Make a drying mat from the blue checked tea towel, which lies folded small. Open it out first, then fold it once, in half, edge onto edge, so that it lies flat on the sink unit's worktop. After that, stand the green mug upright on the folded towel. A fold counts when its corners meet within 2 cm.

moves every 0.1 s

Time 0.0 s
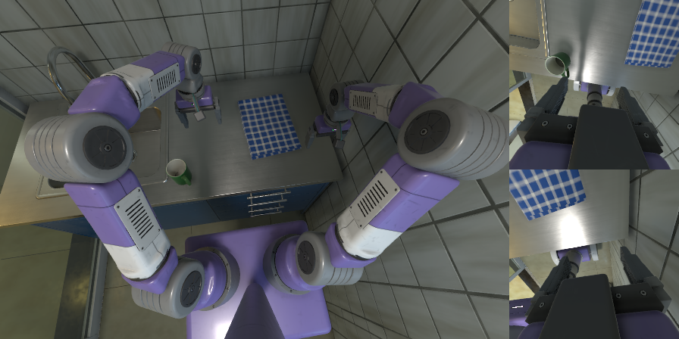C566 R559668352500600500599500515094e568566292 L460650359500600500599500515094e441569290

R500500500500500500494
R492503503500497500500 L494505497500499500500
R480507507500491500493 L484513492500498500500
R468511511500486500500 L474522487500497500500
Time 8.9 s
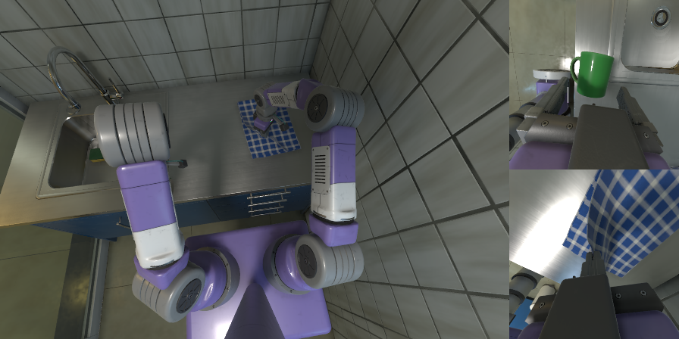C566 R511701381500600500553500585002e543597330 L410697326470595498496501600094e454576300

R532481526 L488499500501499476500
R532483526 L488500500501499476500
R532484526 L489501500501500476500
R533484526 L490503499501500476500
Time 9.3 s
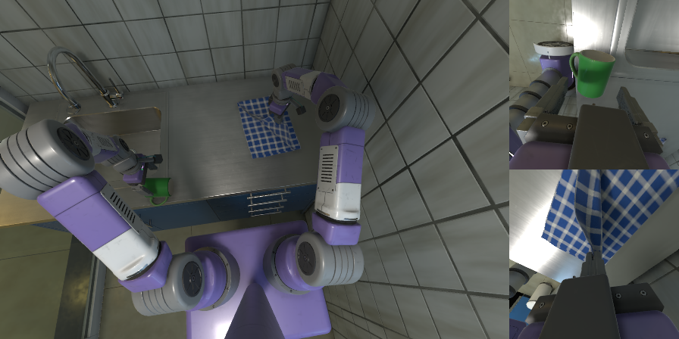C566 R527692394500600500553500585002e550600331 L405696326510599500495501600094e422576289

R533484526 L490505499501499475500
R529485522 L490507499501499474500
R522488518 L489508499502500474500
R513494510 L489508499502500475500
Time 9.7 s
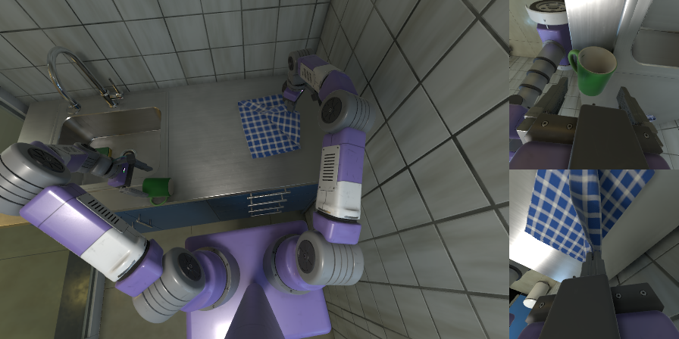C566 R538686403500600500553500585002e553605332 L400699326547588502495500600094e404588286

L490507499501500476500
L491506499501500479500
R500500500 L493505499501500484500
L496503499500499491500
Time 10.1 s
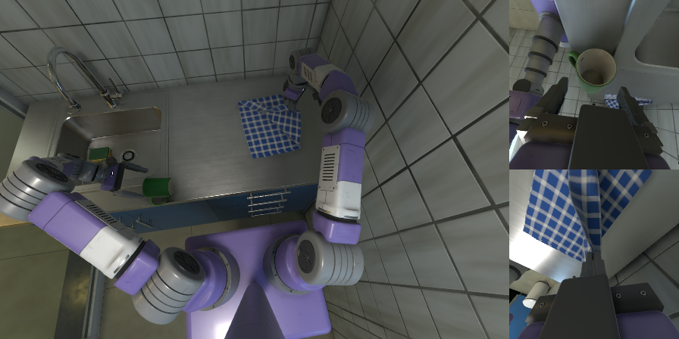C566 R539686403500600500553500585002e553605333 L396701326570572503495500600094e393605286

L499501499500499497500
hold
L501500500
hold
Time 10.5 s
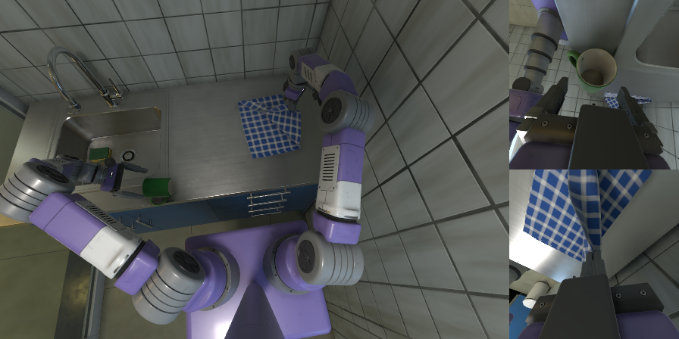C566 R539686403500600500553500585002e553605333 L396701326570571504494500600094e392607286

hold
hold
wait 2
L507508500
L515515501
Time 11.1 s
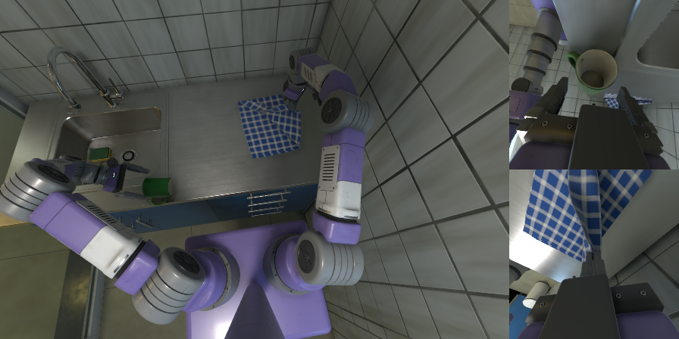C566 R539686403500600500553500585002e553605333 L398704326570571504494500600094e393607286

L519518501
L518519500
L517518500
L515515501
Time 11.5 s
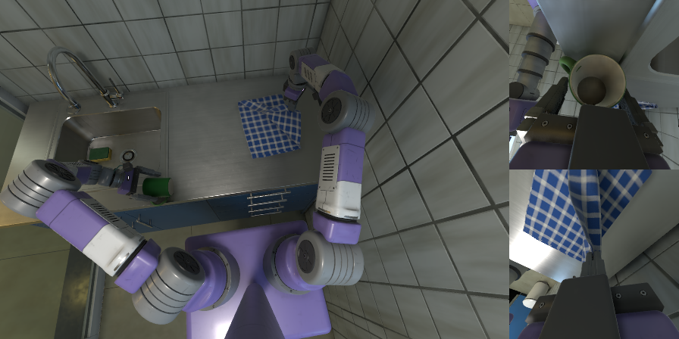C566 R539686403500600500553500585002e553605333 L405711326570571504495500600094e393609289

L509508501
hold
L500500500
L500500500500500500460
L500500500500500500460
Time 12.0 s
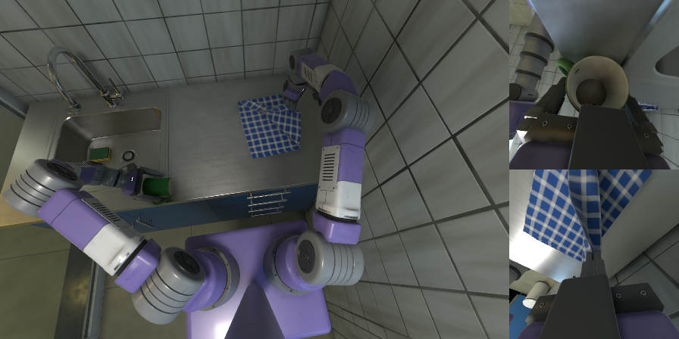C566 R539686403500600500553500585002e553605333 L408713326570571504494500600094e393610289

L500500500500500500460
L500500500500500500460
L500500500500500500490
L500500500500500500490
L500500500500500500490
hold
L500501500
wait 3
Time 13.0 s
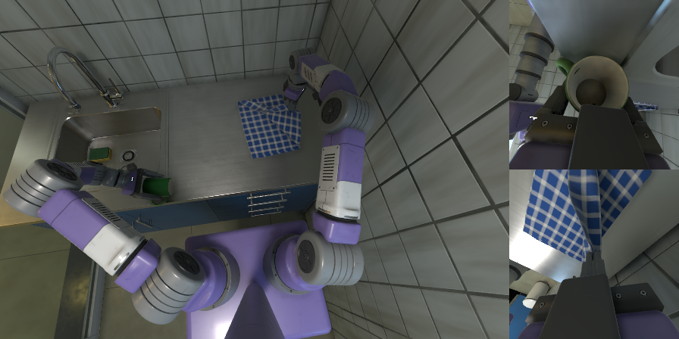C566 R539686403500600500553500585002e553605333 L408713326570571504494500600080e393610289

L500488500
L500475500500501501500
L497472499503503506500
L493478498505506511500
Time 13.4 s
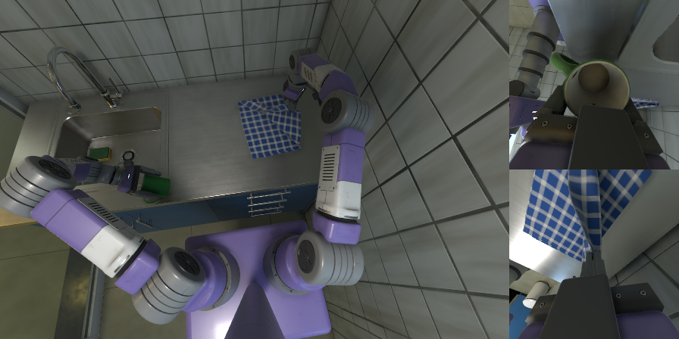C566 R539686403500600500553500585002e553605332 L407705326567574504496498600079e395602287

L491488498506508514500
L490498498507509516500
L490501498508509517500
L490501498508509517500
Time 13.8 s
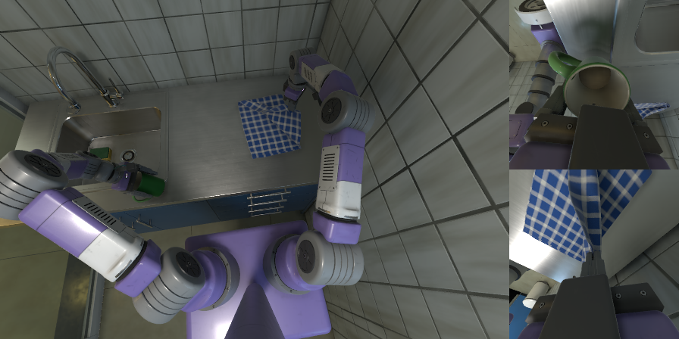C566 R539686403500600500553500585002e553605332 L403703325548587505511488599079e400592284

L490500498508509518500
L489500499508509518500
L489500499508509517500
L490500499508509517500
